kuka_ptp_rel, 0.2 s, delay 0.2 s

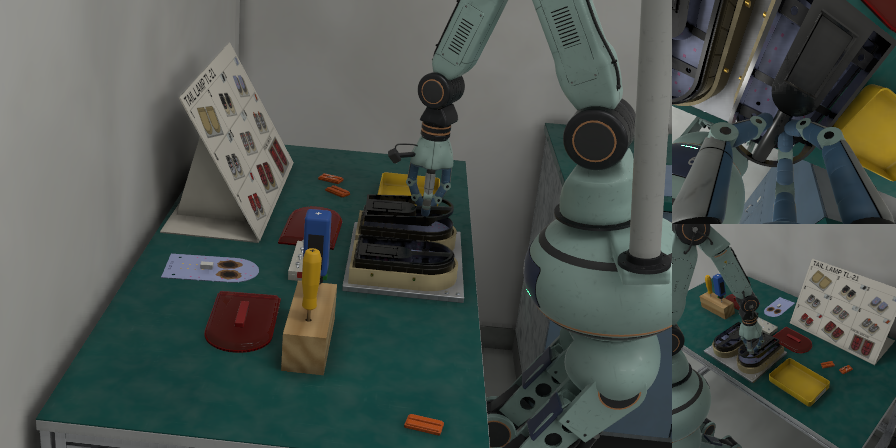R joints 19 13 140 9 19 63, 282 -105 96, 2 0 -100, 0 -100 0, 11, tips 0 -23 149, 7 5 146, -6 6 146. Torso joints 275. Base. Camera 321 1789 871, 7 -91 -40, -99 -10 6

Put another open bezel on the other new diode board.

GRIP(0.0)
